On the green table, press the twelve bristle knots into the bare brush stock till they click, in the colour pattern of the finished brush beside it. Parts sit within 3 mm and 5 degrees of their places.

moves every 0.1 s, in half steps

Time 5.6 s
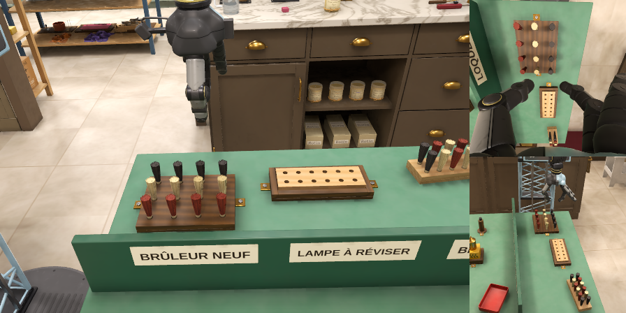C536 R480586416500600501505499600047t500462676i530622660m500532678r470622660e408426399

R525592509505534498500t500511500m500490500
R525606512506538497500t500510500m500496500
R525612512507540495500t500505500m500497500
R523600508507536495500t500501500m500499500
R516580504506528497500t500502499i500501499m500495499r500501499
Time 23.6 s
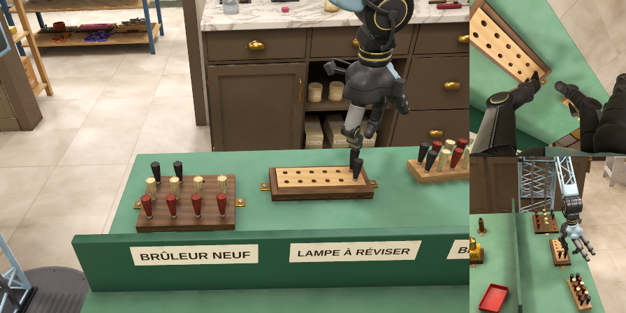C536 R564615426506600506570491571027t500474676i530624657m500524678r470624657e456494412

R499518497
R497524494
R495536493
R492540493t500496502
Rt500494503
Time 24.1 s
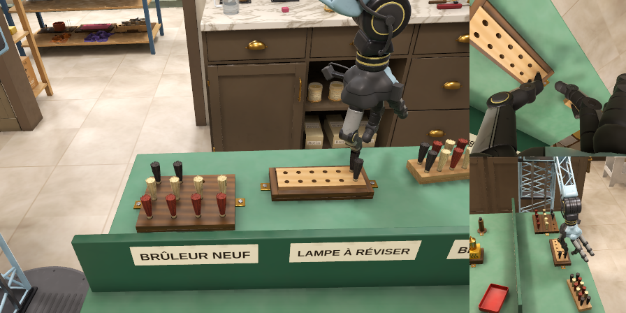C536 R563616425506600505570492571020t500480672i530624657m500524678r470624657e457496412

Rt500491504
R500534500t500489505
Rt500488506
R502530501t500486507
R504508505t500485507
R503488506t500484507
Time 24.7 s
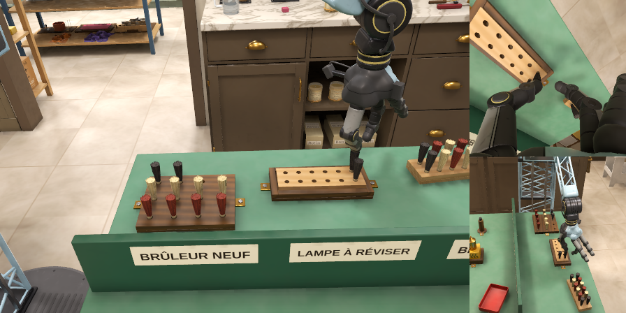C536 R564615426506600505570492571025t500476675i530624657m500524678r470624657e457496412

R482482495503496499500t500485505
R450482479501494498500
R419484461501490498500t500501499
R400488457501488498500t500507497e459394470
R390494451502486501500t500509497
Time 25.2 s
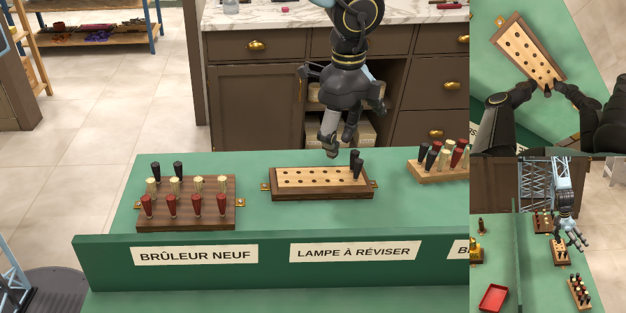C536 R548612419507600507564491576032t500469678i530624657m500524678r470624657e451478407

R390498451501486503500
R391500450499486502500
R390500451499486502500
R388500450499486502500
R390502451501486503500
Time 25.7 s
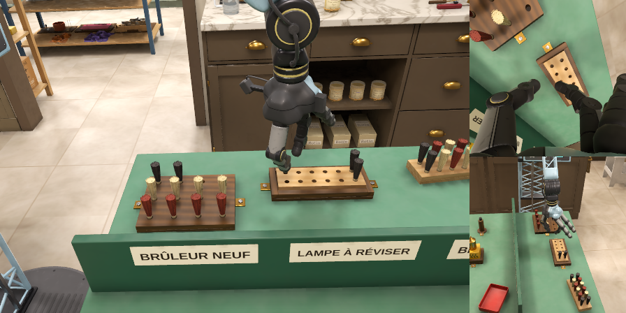C536 R520612406506600507554491583028t500473676i530624657m500524678r470624657e440459397

R391506452501486503500
R391508452501486503500
R390510451499486502500
R393512453499486502500
R413516462501490503500
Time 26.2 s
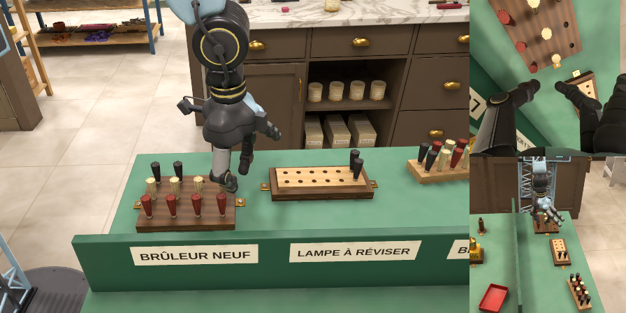C536 R493615395505600507544491589028t500473676i530624657m500524678r470624657e430448386

R440522473501492503500
R469532485
R489540496
R497538501
R502530501
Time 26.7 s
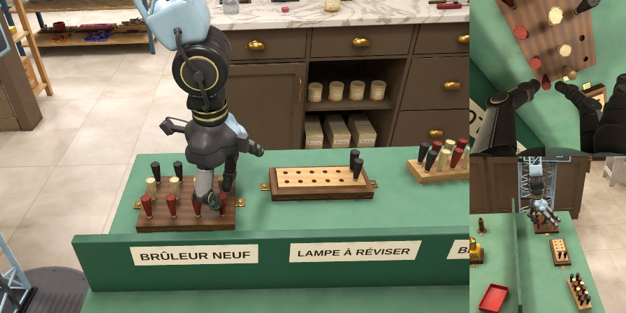C536 R487623392503600508542491590028t500473676i530624657m500524678r470624657e431451382

R501514498
R500506500
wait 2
Rt500504500m500497500
Rt500506500m500495500
Rm500495500
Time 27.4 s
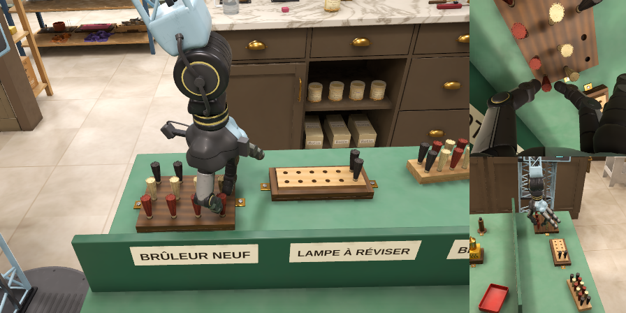C536 R488624392503600508542491590023t500476676i530624657m500522678r470624657e432452382

Rt500505500m500495500
Rt500503499i500498501m500496499r500498501
Rt500504499i500495504m500495499r500495504
R500490500i500493506m500495498r500493506
R500472500i500494505r500494505
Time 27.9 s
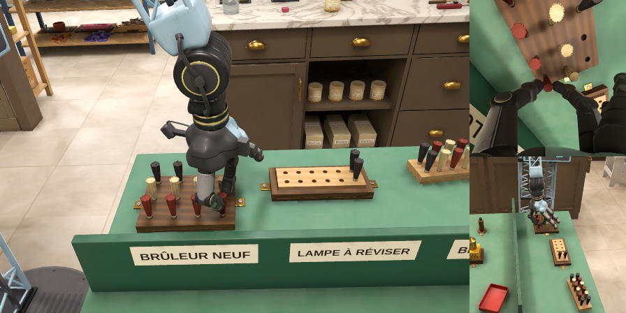C536 R488624392503600508542491590016t500480676i530621660m500518678r470621660e432452382

R511458504500498500500i500493506r500493506
R537456512500494500500i500494504m500496499r500494504e489482515
R566462521500488500500e505500519
R591470531500486500500
R602474535500484500500i500498501r500498501
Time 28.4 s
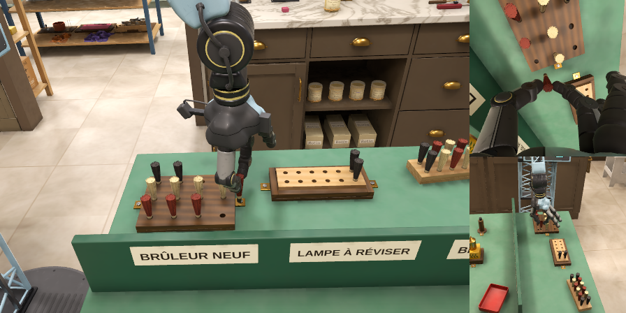C536 R499614396503600508536491593015t500480676i530612667m500518678r470612667e431450385

R607478535500484500500
R607482535500484500500
R607484535501484498500
R607486538501484498500
R608488536501484498500
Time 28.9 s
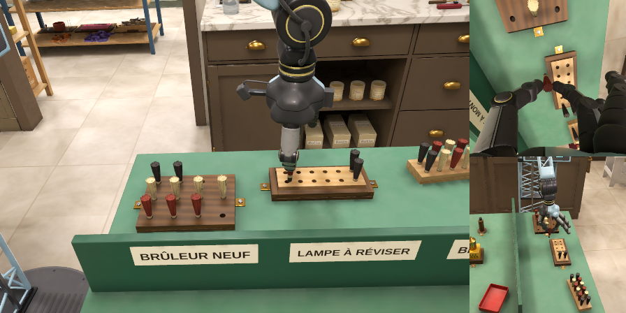C536 R523609404502600509524491597015t500480676i530611667m500518678r470611667e440461388

R608492536499484497500
R608494536499484497500
R597496532501486498500
R576502524501488498500
R547508515
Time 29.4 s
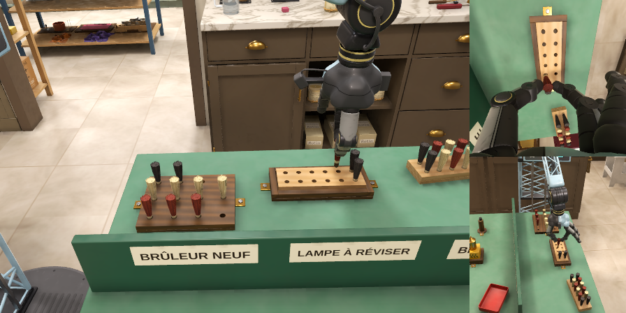C536 R550608413500600509510491599015t500480676i530611667m500518678r470611667e451480393

R521514507499496497500
R505514503
R500514500
R500506500
hold
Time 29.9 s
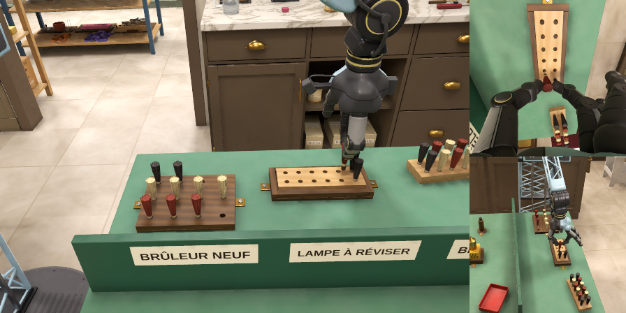C536 R552611414501600509508491599015t500480676i530611667m500518678r470611667e453484395

hold
R501520498
R499538497
R499544497
R500532500
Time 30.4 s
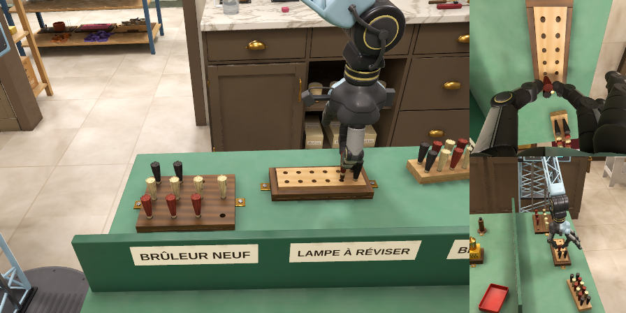C536 R553617414501600509508491599015t500480676i530611667m500518678r470611667e454487394

R500522500
R499518502
R500512500
hold
hold
Rm500497499
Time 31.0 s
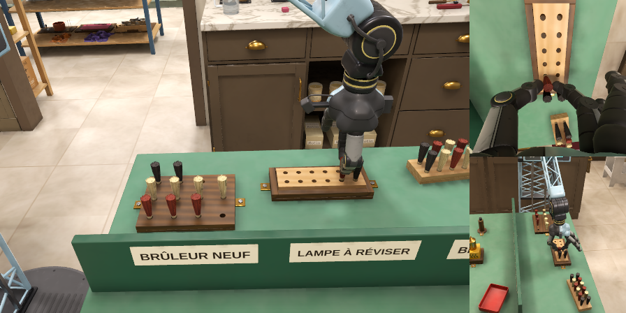C536 R553621414501600509508491599015t500480676i530611667m500518678r470611667e455490394

Rt500501500m500499500
R500502500t500499500m500501500
hold
Rt500499500m500501500
Rt500498500m500501500
Rt500496500m500503500
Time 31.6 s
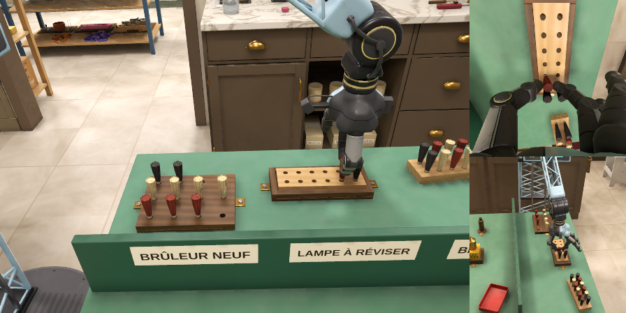C536 R553621414501600509508491599019t500478676i530611667m500520678r470611667e455490394

Rt500495500i500505497m500505500r500505497
Ri500509494m500504500r500509494
Ri500510492r500510492
R498494499i500508493r500508493
R499476502i500506495r500506495
